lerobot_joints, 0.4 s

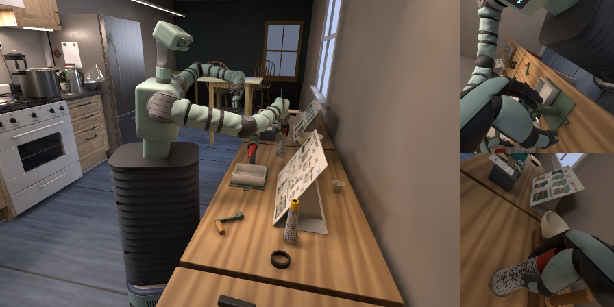R joints 78 20 -51 62 86 -73 24, 613 50 184, -2 4 -100, 68 73 1, 23, tips 13 22 104, 21 57 105, 5 58 105. L joints 93 92 -84 114 -61 73 71, 404 240 271, 22 -9 -97, 39 92 0, 45, tips 13 -10 104, 20 -68 106, 6 -68 105. Torso joints 267. Base. Camera 186 -1186 598, 11 92 -37, 99 -11 2
{"right_j1.pos": 78.4, "right_j2.pos": 20.0, "right_j3.pos": -50.7, "right_j4.pos": 61.8, "right_j5.pos": 85.8, "right_j6.pos": -72.5, "right_j7.pos": 24.4, "right_grip.pos": 28, "right_thumb_x.pos": 12.9, "right_thumb_y.pos": 22.4, "right_thumb_z.pos": 104.0, "right_index_x.pos": 20.5, "right_index_y.pos": 57.1, "right_index_z.pos": 105.0, "right_middle_x.pos": 4.9, "right_middle_y.pos": 58.4, "right_middle_z.pos": 105.1, "left_j1.pos": 93.0, "left_j2.pos": 91.8, "left_j3.pos": -84.4, "left_j4.pos": 114.2, "left_j5.pos": -61.2, "left_j6.pos": 73.1, "left_j7.pos": 71.4, "left_grip.pos": 55, "left_thumb_x.pos": 12.5, "left_thumb_y.pos": -10.4, "left_thumb_z.pos": 104.3, "left_index_x.pos": 19.8, "left_index_y.pos": -67.6, "left_index_z.pos": 105.5, "left_middle_x.pos": 5.5, "left_middle_y.pos": -67.8, "left_middle_z.pos": 105.1, "t1.pos": 266.7, "forward.pos": 0.0, "left.pos": 0.0, "turn_left.pos": 0.0}

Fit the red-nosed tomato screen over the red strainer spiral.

{"right_j1.pos": 72.8, "right_j2.pos": 31.7, "right_j3.pos": -43.1, "right_j4.pos": 77.2, "right_j5.pos": 94.7, "right_j6.pos": -73.5, "right_j7.pos": 40.6, "right_grip.pos": 10, "right_thumb_x.pos": 16.0, "right_thumb_y.pos": 51.8, "right_thumb_z.pos": 91.7, "right_index_x.pos": 18.0, "right_index_y.pos": 41.2, "right_index_z.pos": 100.0, "right_middle_x.pos": 4.8, "right_middle_y.pos": 41.1, "right_middle_z.pos": 97.9, "left_j1.pos": 93.0, "left_j2.pos": 91.8, "left_j3.pos": -84.4, "left_j4.pos": 114.2, "left_j5.pos": -61.2, "left_j6.pos": 73.1, "left_j7.pos": 71.4, "left_grip.pos": 56, "left_thumb_x.pos": 12.3, "left_thumb_y.pos": -9.6, "left_thumb_z.pos": 104.3, "left_index_x.pos": 19.8, "left_index_y.pos": -67.6, "left_index_z.pos": 105.5, "left_middle_x.pos": 5.5, "left_middle_y.pos": -67.8, "left_middle_z.pos": 105.1, "t1.pos": 266.6, "forward.pos": 0.0, "left.pos": 0.0, "turn_left.pos": 0.0}
